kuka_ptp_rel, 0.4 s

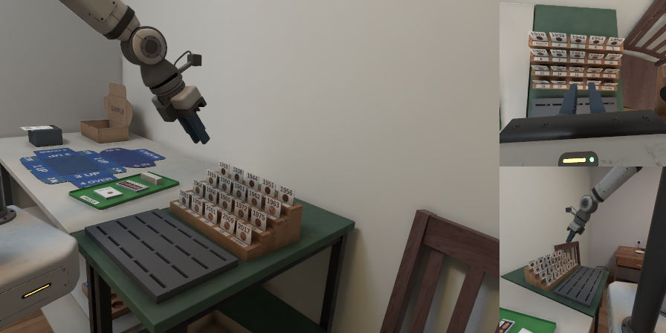R joints -69 0 125 0 19 -14, 233 458 1073, 20 53 -82, 98 -16 13, 18. Torso joints 472. Base. Camera 733 -133 1238, -50 82 -28, 84 54 8

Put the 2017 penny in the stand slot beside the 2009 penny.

PTP_REL {A1 -0.62, A2 -1.26, A3 2.17, A4 0.41, A5 -2.98, A6 5.07}
